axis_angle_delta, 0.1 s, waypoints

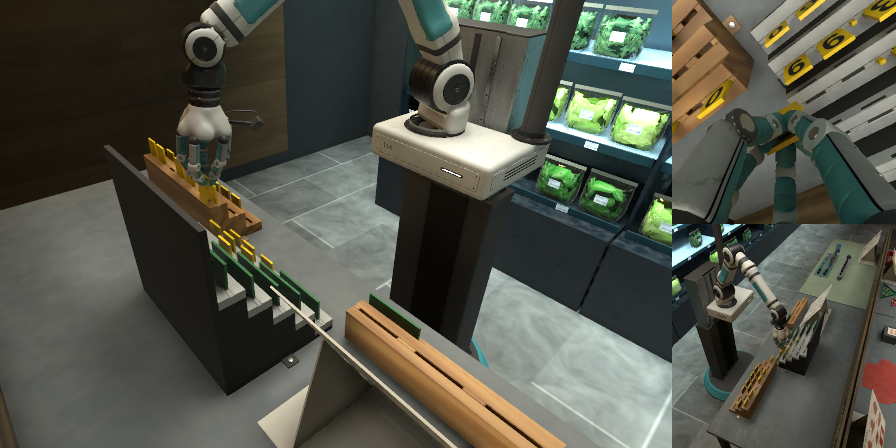R 572 -186 217, 11 -1 -99, 99 -1 11, 12, tips 0 -9 146, 9 -2 150, 9 15 147, -8 14 147, -11 -3 148. Base. Camera 925 573 627, -58 -61 -55, -74 68 3

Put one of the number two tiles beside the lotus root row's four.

position: 2.8 5.8 -2.2; rotation: 0.33 -0.94 0.10 2.2; gripper: 0.0; thumb: 0.0 0.3 -0.2; index: -0.7 0.5 -0.4; middle: -0.2 -0.6 -0.2; ring: 0.2 -0.6 -0.3; little: 0.5 0.3 -0.3
base: 0.0 0.0 0.0
